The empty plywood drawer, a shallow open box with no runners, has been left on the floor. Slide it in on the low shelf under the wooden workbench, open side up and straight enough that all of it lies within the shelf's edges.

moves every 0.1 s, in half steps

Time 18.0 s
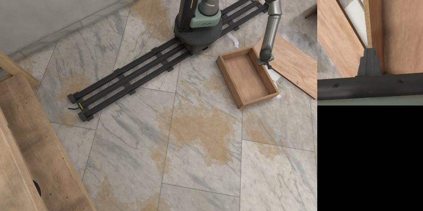C571 R725840459548586515418550473000e690734521

R520520506499500506540
R540542515495500513540
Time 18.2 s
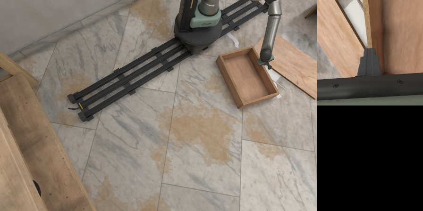C571 R726842460546587515417549473000e690735522

R557558521494500520540
R563566522493500521540
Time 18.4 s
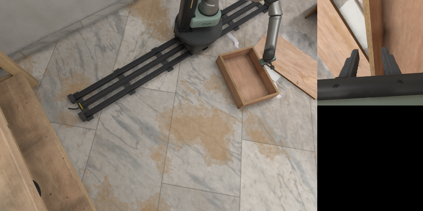C571 R732848462540591513414542472040e693741525

R563572522492500523540
R556576519491500525540
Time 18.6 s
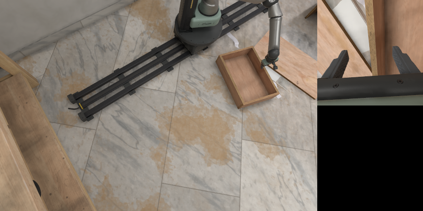C571 R739856464531594511410533471080e695749528

R533582511489500528500
R508586502488500530500
